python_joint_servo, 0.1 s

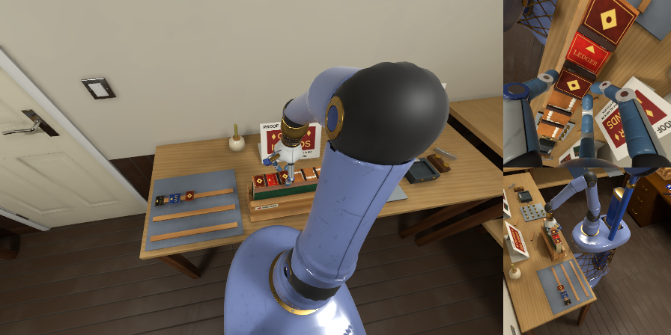R joints 6 8 -2 126 1 46 -7, 394 -48 1020, 0 0 -100, 100 -4 0, 40, tips 0 -55 147, 12 7 147, -11 8 147. Torso joints 581. Base. Head -10 54. Camera 12 138 1596, 58 -10 -81, -18 -98 0
arm.servo_j([0.110, 0.133, -0.037, 2.206, 0.013, 0.807, -0.117])
arm.gripper.move(0.040)
arm.move_thumb(0.000, -0.055, 0.147)
arm.move_index(0.012, 0.007, 0.147)
arm.move_middle(-0.011, 0.008, 0.147)
torso.move(0.581)
base.move(0.000, 0.000, 0.000)
head.move(-0.176, 0.941)

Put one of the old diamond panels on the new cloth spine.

arm.gripper.move(0.041)
arm.move_thumb(0.000, -0.059, 0.147)
arm.move_index(0.013, 0.008, 0.147)
arm.move_middle(-0.012, 0.009, 0.147)
